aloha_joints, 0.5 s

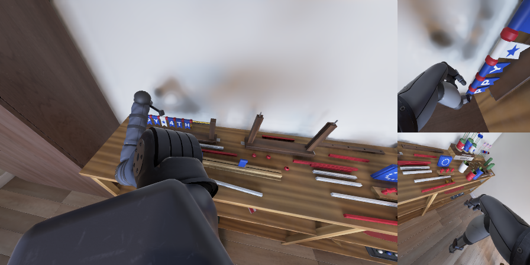R joints 72 48 -49 121 -121 102 -124, 511 -200 1177, 0 0 -100, 100 0 0, 96, tips 15 -12 123, 21 106 124, 4 106 125, -13 107 122, -28 104 102. L joints -32 26 88 101 14 -75 -23, -18 789 1003, -52 31 -80, -51 -86 0, 12, tips 15 -28 124, 15 -66 126, 7 -44 67, -10 -42 59, -22 -40 54. Torso joints 775. Base. Head 70 46. Camera 77 76 1488, 24 65 -72, 94 -34 0
[-0.564, 0.452, 1.527, 1.767, 0.246, -1.310, -0.400, 0.13, 0.015, -0.028, 0.124, 0.015, -0.066, 0.126, 0.007, -0.044, 0.067, -0.010, -0.042, 0.059, -0.022, -0.040, 0.054, 1.259, 0.839, -0.851, 2.113, -2.118, 1.788, -2.156, 1.00, 0.015, -0.012, 0.123, 0.021, 0.106, 0.124, 0.004, 0.106, 0.125, -0.013, 0.107, 0.122, -0.028, 0.104, 0.102, 0.775, 0.000, 0.000, 0.000, 1.222, 0.801]

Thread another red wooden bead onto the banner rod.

[-0.450, 0.499, 1.459, 2.029, 0.355, -1.690, -0.252, 0.22, 0.015, -0.022, 0.124, 0.015, -0.072, 0.126, 0.006, -0.043, 0.074, -0.010, -0.041, 0.065, -0.021, -0.040, 0.059, 1.259, 0.838, -0.851, 2.112, -2.118, 1.788, -2.156, 1.00, 0.015, -0.012, 0.123, 0.021, 0.106, 0.124, 0.004, 0.106, 0.125, -0.013, 0.107, 0.122, -0.028, 0.104, 0.102, 0.775, 0.000, 0.000, 0.000, 1.220, 0.800]
